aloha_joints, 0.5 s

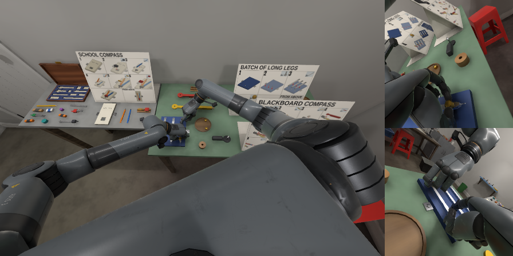R joints 25 38 -32 77 91 -74 -84, 516 -180 20, -2 15 -99, -12 98 15, 0, tips 35 77 94, 30 110 121, 6 40 65, -13 37 60. L joints 47 32 -84 99 61 -38 -16, 412 -83 20, 1 1 -100, 3 100 1, 2, tips 17 -32 107, 25 -57 108, 6 -44 65, -13 -41 59. Torso joints 740. Base. Head -24 61. Camera 109 -26 696, 44 -19 -88, -40 -92 0
[0.824, 0.559, -1.460, 1.725, 1.063, -0.661, -0.288, 0.02, 0.017, -0.032, 0.107, 0.025, -0.057, 0.108, 0.006, -0.044, 0.065, -0.013, -0.041, 0.059, 0.442, 0.664, -0.559, 1.343, 1.597, -1.290, -1.467, 0.00, 0.035, 0.077, 0.094, 0.030, 0.110, 0.121, 0.006, 0.040, 0.065, -0.013, 0.037, 0.060, 0.740, 0.000, 0.000, 0.000, -0.413, 1.073]

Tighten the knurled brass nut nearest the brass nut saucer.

[0.984, 0.384, -1.422, 1.437, 1.688, -0.988, -1.238, 0.00, 0.018, -0.039, 0.105, 0.025, -0.050, 0.105, 0.006, -0.045, 0.064, -0.013, -0.042, 0.057, 0.443, 0.663, -0.565, 1.340, 1.588, -1.286, -1.465, 0.00, 0.035, 0.077, 0.094, 0.030, 0.107, 0.122, 0.006, 0.040, 0.065, -0.013, 0.037, 0.060, 0.740, 0.000, 0.000, 0.000, -0.412, 1.073]
